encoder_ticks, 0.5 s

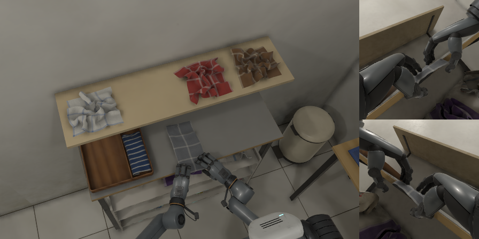R joints -16 7 -28 98 -25 10 25, 523 -41 -4, 70 38 -61, 54 28 79, 52, tips 17 13 124, 27 81 125, 6 81 125, -16 81 121. L joints 20 50 -69 95 -91 -39 141, 513 42 -6, 69 -37 -63, -56 29 -78, 49, tips 17 -14 124, 27 -79 125, 6 -80 125, -15 -79 121. Torso joints 574. Base. Camera 18 291 1501, 44 -19 -88, -34 -94 3
1865,2131,1730,3159,1765,2160,2327,52,17,13,124,27,81,125,6,81,125,-16,81,121,2277,2619,1266,3130,1013,1606,3655,49,17,-14,124,27,-79,125,6,-80,125,-15,-79,121,574,0,0,2048

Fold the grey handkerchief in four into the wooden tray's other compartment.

1865,2125,1734,3151,1768,2174,2322,53,17,12,124,26,81,125,6,82,125,-16,82,121,2282,2609,1259,3110,985,1588,3680,54,17,-11,123,26,-82,125,6,-82,125,-15,-82,121,574,0,0,2048
